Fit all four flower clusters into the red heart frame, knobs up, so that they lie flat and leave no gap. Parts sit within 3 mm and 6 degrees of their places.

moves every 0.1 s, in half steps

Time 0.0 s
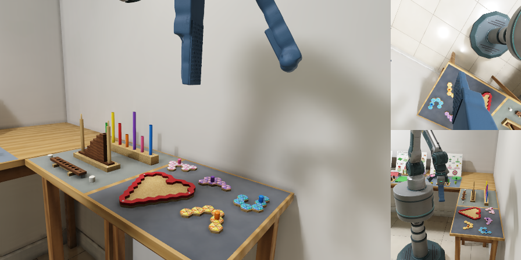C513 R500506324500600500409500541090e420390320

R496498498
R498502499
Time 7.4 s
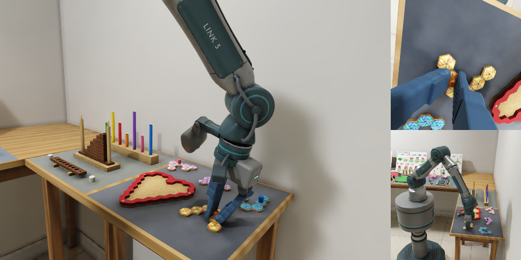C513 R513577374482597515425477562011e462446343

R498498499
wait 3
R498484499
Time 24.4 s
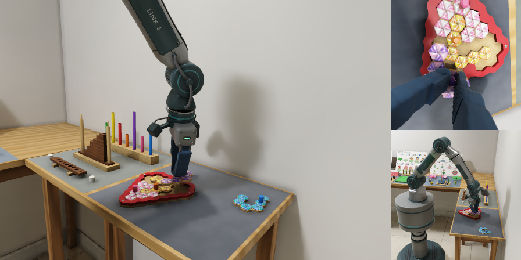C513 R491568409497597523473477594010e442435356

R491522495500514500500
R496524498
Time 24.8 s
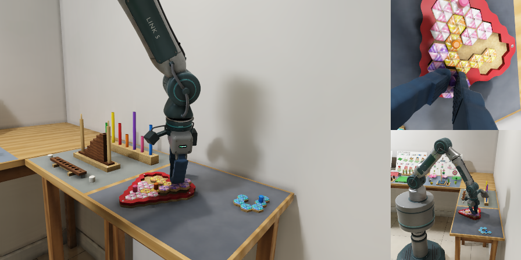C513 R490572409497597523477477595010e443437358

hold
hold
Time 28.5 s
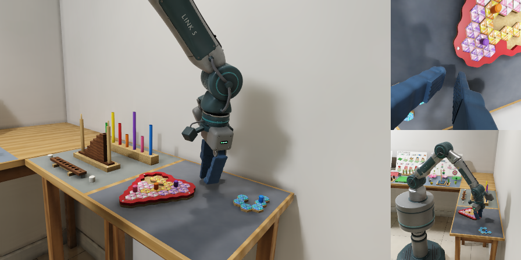C513 R514568403494598521466478591018e454443354

R623500467502482501500
R613508469500484500500
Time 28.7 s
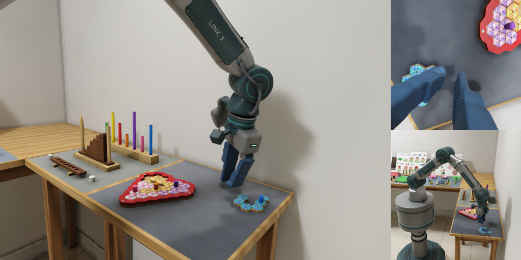C513 R527568400491597521460477589018e462450352

R594516475500486500500
R566516482500490500500
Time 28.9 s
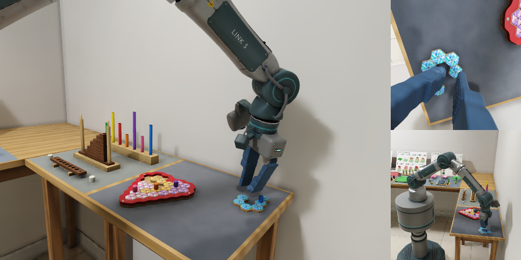C513 R535569398490597520456477587018e469458352

R540510489501494498500
R514502494
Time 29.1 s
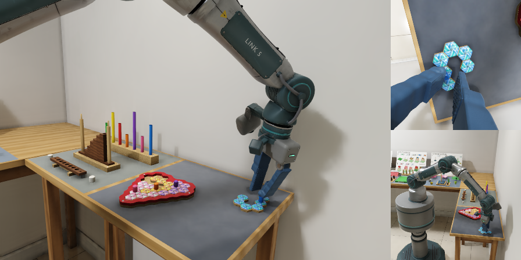C513 R542571396489597520453477585018e472462351

hold
R498498499
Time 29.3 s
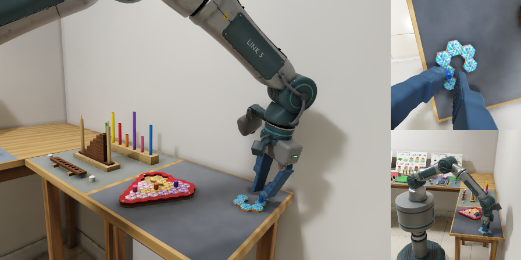C513 R543571396489597520453477585018e472463351

hold
hold
R497500501
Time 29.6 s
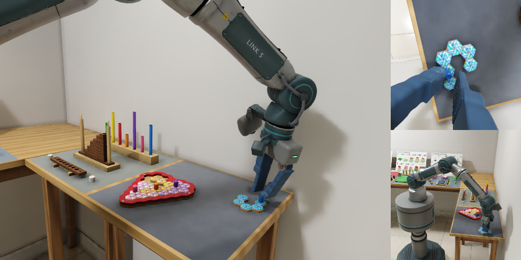C513 R543571396489597520453477585018e472463351

R496506500
R496512500
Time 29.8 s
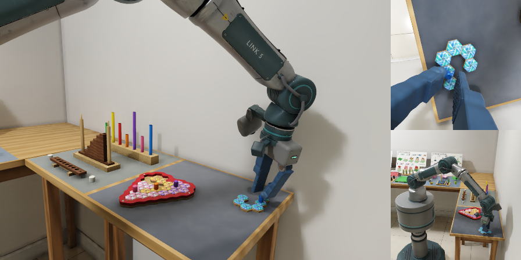C513 R543572396489597520453477585018e472463351

R498516499
R498514499
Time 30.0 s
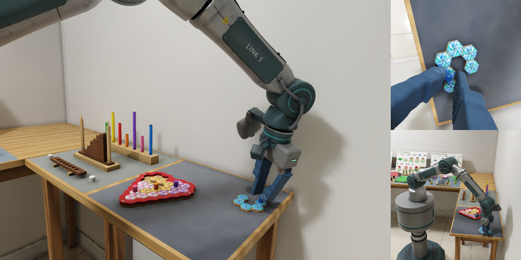C513 R542573396489597520453477585018e473464352

R498512499
R496508498
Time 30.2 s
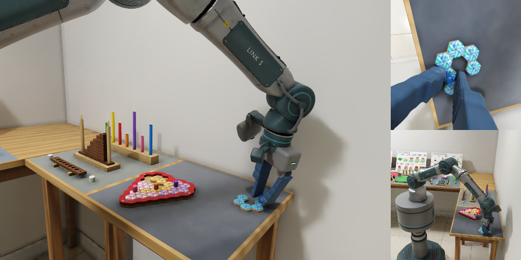C513 R543575396489597520453477585018e473465352

R496504498
R498502499
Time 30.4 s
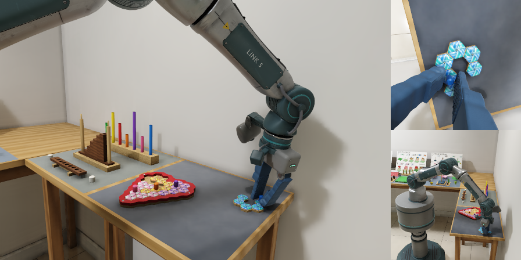C513 R543576396489597520453477585018e474465352

R498500499500500500482
hold
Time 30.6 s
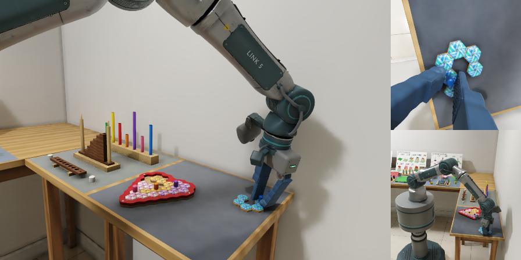C513 R543577396489597520453477585017e474466352

R499496497
hold
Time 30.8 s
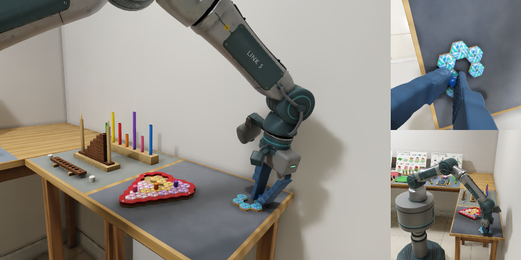C513 R543577396489597520453477585011e474466352

hold
hold
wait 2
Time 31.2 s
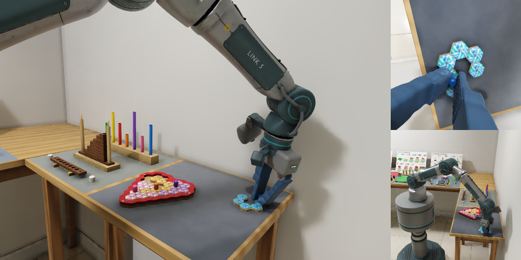C513 R543577396489597520453477585011e474466352

R496484498
R496470500500502500500
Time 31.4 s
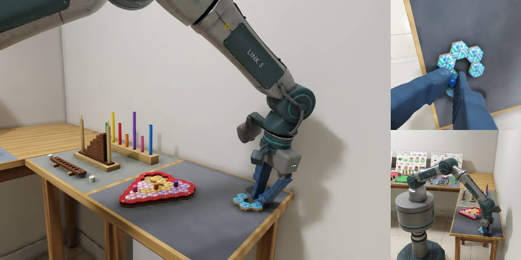C513 R543576396489597520453477585011e474465352

R485456503500510500500
R467454507500520500500
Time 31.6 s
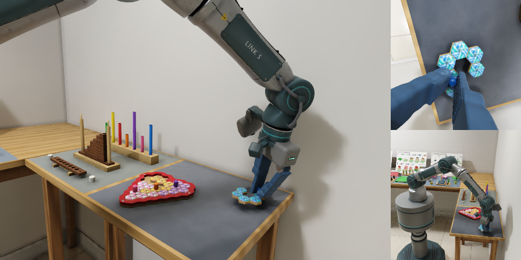C513 R541571396490597521457477587011e472462351

R440458516500540500500
R413470524500560500500
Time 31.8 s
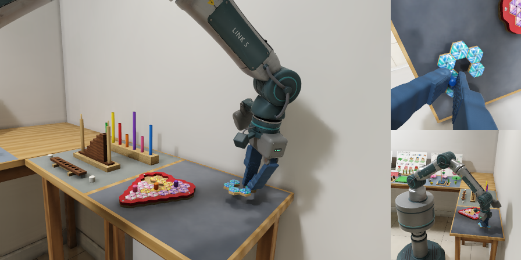C513 R535568398493597522472477593011e467456351

R389484532498578499500
R374492534498588499500
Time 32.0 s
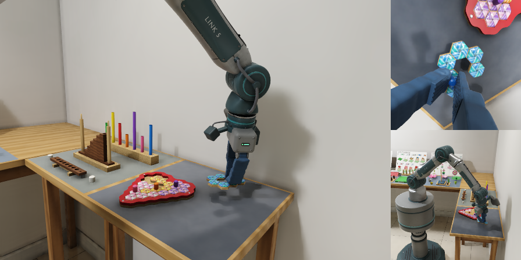C513 R526567400498597523492477597011e459447352

R372494533500590500500
R376494530500586500500
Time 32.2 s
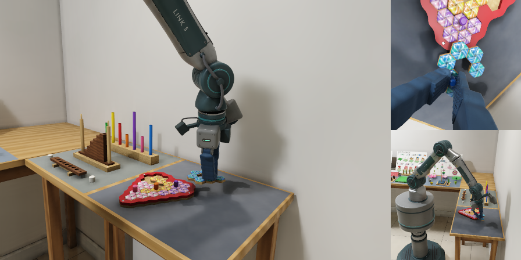C513 R510566405508597522531477592011e449439354

R389496528500580500500
R398498526500572500500
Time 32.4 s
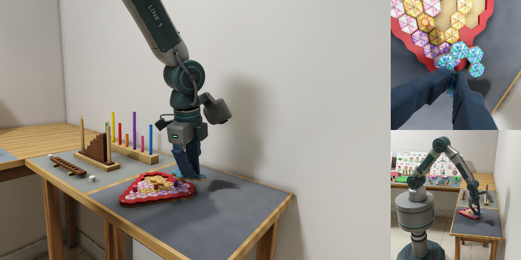C513 R499567407514597519555477581011e441435356

R407498523501566503500
R407496522501564503500
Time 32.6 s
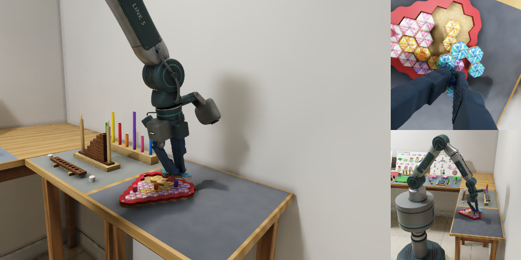C513 R490567410517597516572477566011e435432358

R407496522499564502500
R423502518500554500500
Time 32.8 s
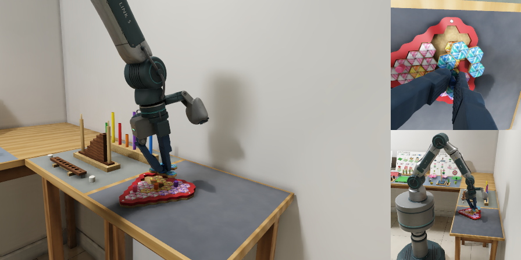C513 R480566412520597511584477549011e430430360

R446512512500540500500
R472520506500522500500
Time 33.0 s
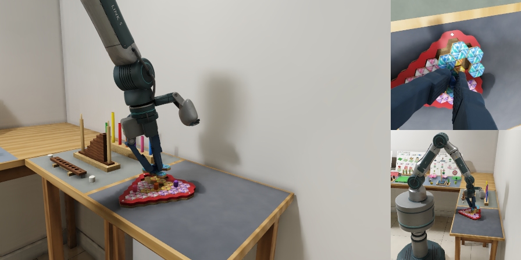C513 R476568413521597509589477538011e427430362

R488526501
R496520498
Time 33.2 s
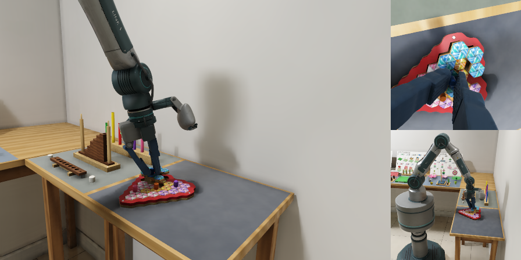C513 R475571413521597508590477537011e427431364

R499508497502500501500
hold
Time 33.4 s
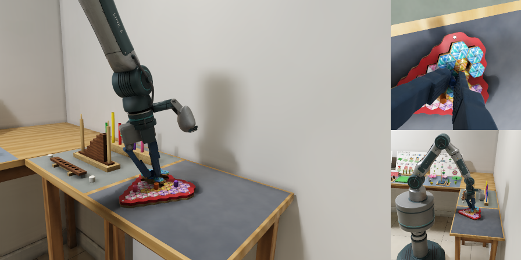C513 R475572413521597509590477537011e428432364

hold
R498500499499500502500
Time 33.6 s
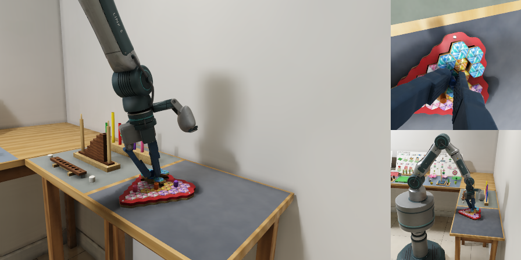C513 R475572413521597509590477537011e428432364

R498502499496500503500
R501506498496500503500
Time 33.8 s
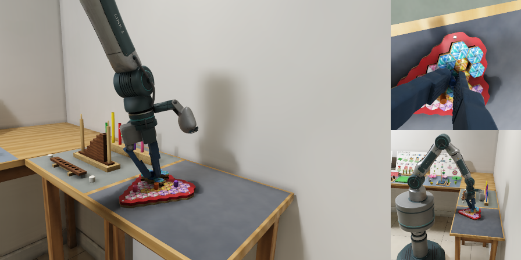C513 R476572413520598508590479537011e428432365

R499508497
R499510497
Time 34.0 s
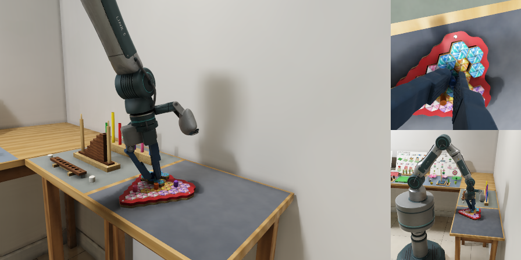C513 R476574413519598507590480537011e429433366

R498508499
R498506499
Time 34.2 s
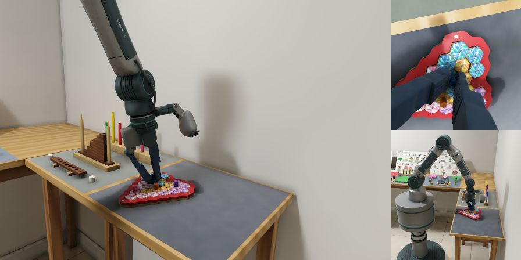C513 R476575413519598507590479537011e429434366

R498504499503500499500
R498504499
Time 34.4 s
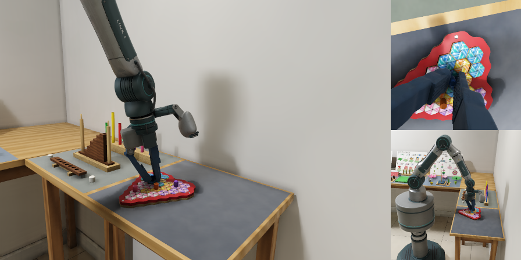C513 R476575413520598508590479537011e430434366

hold
R498500499
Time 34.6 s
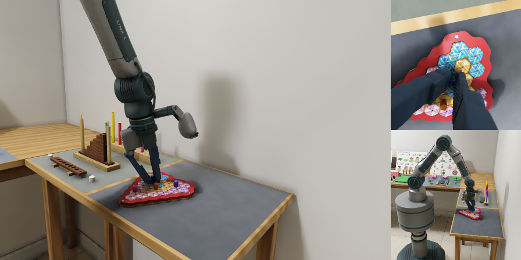C513 R476576413520598508590479537011e430434367

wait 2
R498498499500500500510
R498498499500500500507
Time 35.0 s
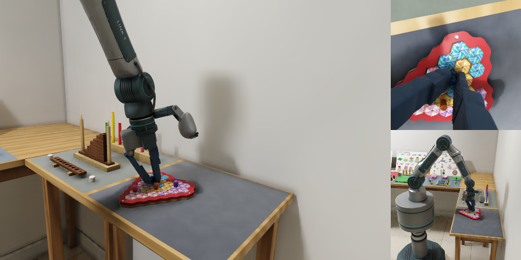C513 R476576413520598508590479537011e430434367

hold
hold
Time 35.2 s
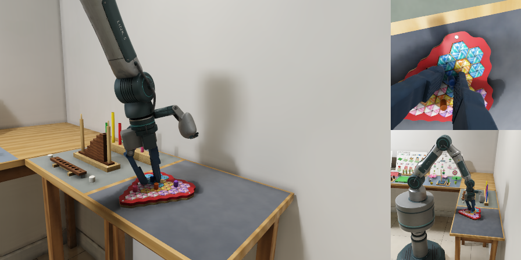C513 R476576413519598508590479537018e430434367

R498492499
R498478499
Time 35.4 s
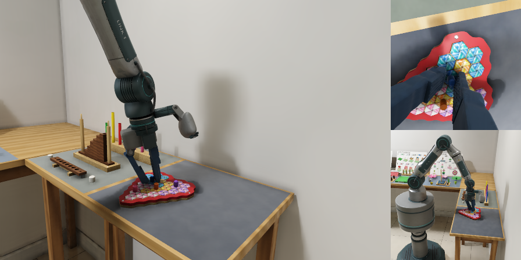C513 R476575413519598508590479537018e430434367

R499458497499500502509
R497440496498500508500
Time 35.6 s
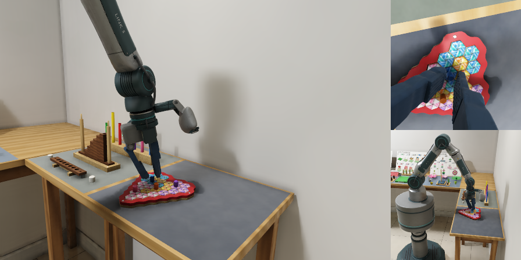C513 R476571413518598508591480537018e428432365

R496424498495500513540
R496412498493500517540
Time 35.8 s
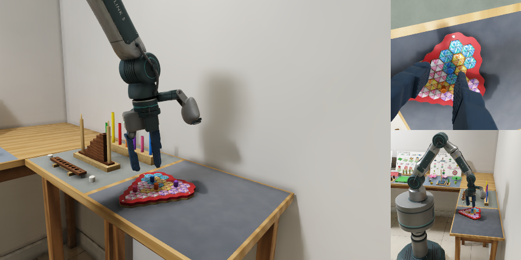C513 R475563413513599506592486538055e426429361

R496408498491500518540
R496410498491500518529
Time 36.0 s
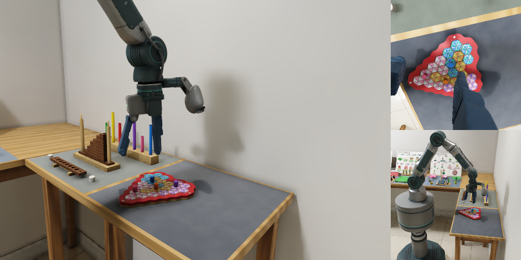C513 R475553413507600503592492538087e424427357

R496424498493502514500
R496446498494502511500
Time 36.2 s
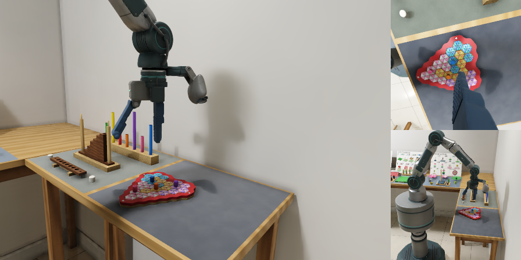C513 R475546413502600501593498538090e423426355

R498468499496500507500
R498486499
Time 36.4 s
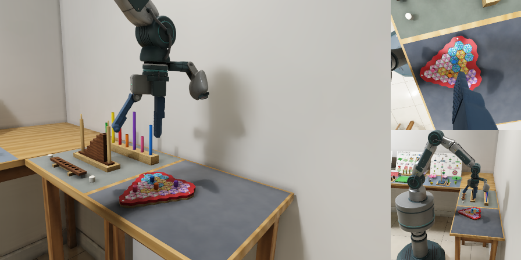C513 R475543413500600500593500538090e423425354

hold
hold
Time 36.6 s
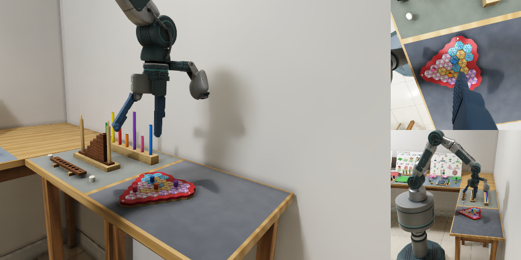C513 R475543413500600500593500538090e423425354

hold
hold
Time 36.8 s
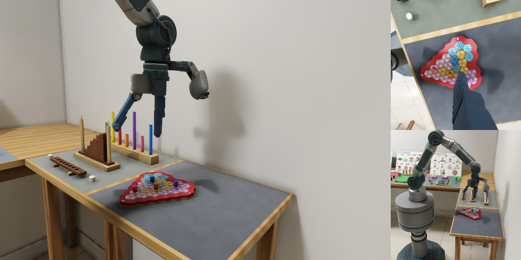C513 R475543413500600500593500538090e423425354

hold
hold
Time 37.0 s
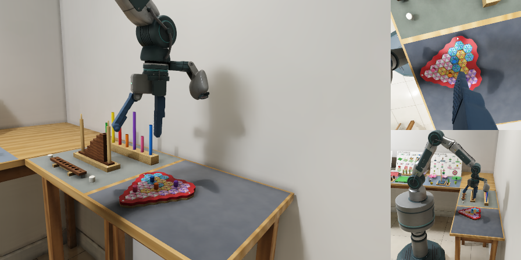C513 R475543413500600500593500538090e423425354

hold
hold
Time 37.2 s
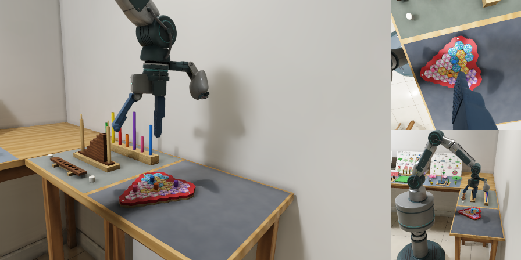C513 R475543413500600500593500538090e423425354

done
